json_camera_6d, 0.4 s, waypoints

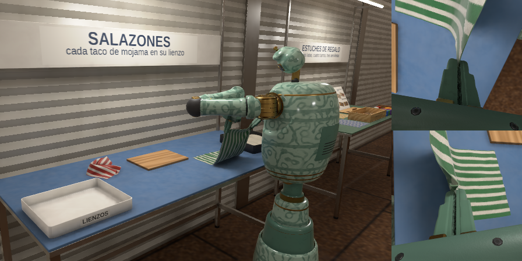R 336 -26 1951, -72 69 -13, -63 -56 54, 2. L 168 0 1776, -21 89 40, 67 43 -60, 2. Base. Camera 643, 2 -97 -24
{"right": {"position": [0.336, -0.026, 1.951], "rotation": [-0.296, -0.466, -0.834, -0.632, -0.559, 0.537], "gripper": 0.002}, "left": {"position": [0.168, 0.000, 1.776], "rotation": [0.708, -0.143, 0.692, 0.675, 0.427, -0.602], "gripper": 0.002}, "base": [0.000, 0.000, 0.000]}

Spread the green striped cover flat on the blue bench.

{"right": {"position": [0.346, 0.006, 1.948], "rotation": [-0.357, -0.467, -0.809, -0.659, -0.488, 0.572], "gripper": 0.000}, "left": {"position": [0.177, 0.036, 1.775], "rotation": [0.708, -0.141, 0.692, 0.689, 0.353, -0.633], "gripper": 0.000}, "base": [0.000, 0.000, 0.000]}
